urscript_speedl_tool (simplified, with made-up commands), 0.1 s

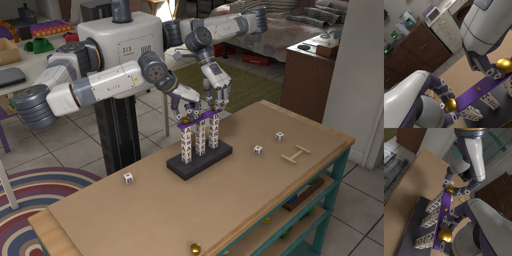R -27 550 933, -1 100 -1, 89 1 46, 19, tips 14 28 124, 25 60 126, 6 63 125, -9 40 63, -21 40 57. L 69 550 1016, 0 100 1, -62 -1 79, 19, tips 16 -28 124, 23 -63 126, 6 -63 125, -10 -40 61, -21 -39 55. Base. Camera 1564, -1 53 85, 100 1 0

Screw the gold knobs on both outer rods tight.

right: speedl(in_tool([0.000, 0.000, 0.000, -0.05, -0.04, 1.76]), a=5)
right: rq_move(244)
right: set_thumb([0.000, 0.000, 0.000])
right: set_index([0.000, 0.000, 0.000])
right: set_middle([0.000, 0.000, 0.000])
right: set_ring([0.000, 0.000, 0.000])
right: set_little([-0.004, -0.001, -0.016])
left: speedl(in_tool([0.000, 0.004, -0.002, -0.01, -0.04, 1.75]), a=5)
left: rq_move(243)
left: set_thumb([0.000, 0.000, 0.000])
left: set_index([0.000, 0.000, 0.000])
left: set_middle([0.000, 0.000, 0.000])
left: set_ring([0.000, 0.000, 0.000])
left: set_little([0.000, 0.000, 0.000])
set_base([0.000, 0.000, 0.00])
